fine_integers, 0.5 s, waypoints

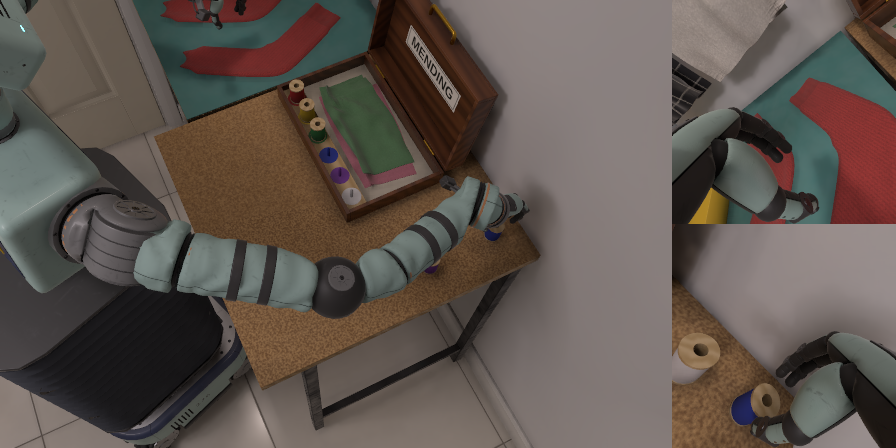R 622 -545 61, 0 0 -100, 94 -34 1, 43, tips 12 12 104, 17 67 105, 3 67 105. L 569 163 122, 1 0 -100, -100 0 -1, 44, tips 13 -11 104, 17 -68 105, 3 -68 105. Base. Camera 8 -716 1189, 31 31 -90, 70 -71 0
62163,-54517,6052,25647,18064,44,4315,1241,1150,10427,1742,6717,10518,300,6733,10490,56936,16317,12197,-22194,22184,-78,4442,1301,-1070,10448,1747,-6760,10524,334,-6783,10536,0,0,0

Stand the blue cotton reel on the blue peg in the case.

62135,-54513,3288,25638,18059,45,2750,1343,2481,10340,1740,5664,10429,300,6008,10504,56945,16297,12197,-22200,22191,-95,4445,1308,-1051,10447,1743,-6776,10523,338,-6791,10532,4,4,3
